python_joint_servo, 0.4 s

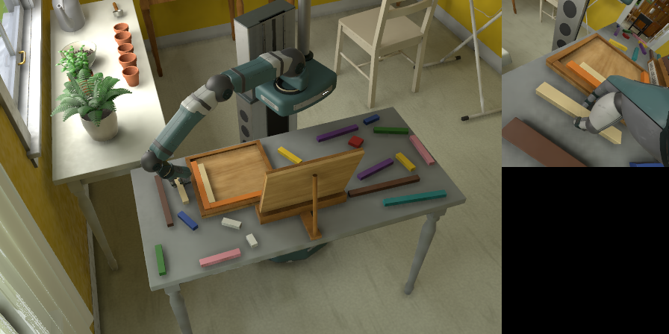R joints 88 76 47 88 -158, 49 -560 777, -23 -8 -97, 28 95 -14, 11, tips 15 28 124, 15 63 125, 6 44 73. Torso joints 620. Base. Camera 1311 -1060 2216, -58 39 -72, 60 80 -5
arm.servo_j([1.543, 1.319, 0.819, 1.541, -2.750])
arm.gripper.move(0.011)
arm.move_thumb(0.015, 0.028, 0.124)
arm.move_index(0.015, 0.063, 0.125)
arm.move_middle(0.006, 0.044, 0.073)
torso.move(0.620)
base.move(0.000, 0.000, 0.000)

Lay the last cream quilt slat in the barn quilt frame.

arm.servo_j([1.544, 1.305, 0.828, 1.545, -2.751])
arm.gripper.move(0.000)
arm.move_thumb(0.016, 0.039, 0.121)
arm.move_index(0.017, 0.052, 0.122)
arm.move_middle(0.006, 0.044, 0.069)
